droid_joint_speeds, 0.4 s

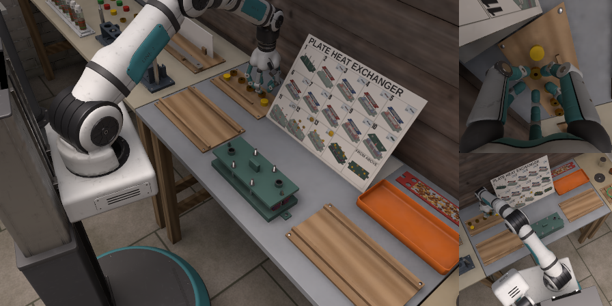R joints -25 55 70 0 55 -85, 663 288 56, 0 0 -100, -36 93 0, 39, tips 0 -28 146, 26 -9 147, 16 22 147, -16 22 147, -26 -9 147. Torso joints 667. Base. Camera 50 -701 886, 31 63 -71, 90 -43 2

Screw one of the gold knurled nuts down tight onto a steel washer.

[0.00, 0.07, -0.02, 0.00, -0.05, 0.00, 0.75, 0.000, 0.000, 0.000, 0.000, 0.000, 0.000, 0.000, 0.000, 0.000, 0.000, 0.000, 0.000, 0.000, 0.000, 0.000, 0.000, 0.000, 0.000, 0.000]
